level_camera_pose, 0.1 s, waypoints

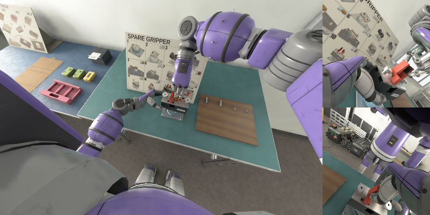R 87 382 279, 2 100 -8, -28 -7 -96, 10, tips 15 29 124, 15 63 126, 7 45 63, -10 43 56. L 26 473 296, 94 20 -28, -28 0 -96, 67, tips 15 -6 125, 22 -87 126, 4 -88 125, -12 -87 122. Base. Head 15 61. Camera 1401, 0 87 48, 100 0 0
R522596320502600492472493404010t500500500i500500500m500500500r500500500 L507618324594520472472500404067t500500500i500500500m500500500r500500500 B500500500 E500500

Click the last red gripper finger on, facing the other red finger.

R522591320502600493471493404017t500495500i500507500m500500502 L504617325594520473472500404059t500498500i499499499m500501500r500501500 E500499
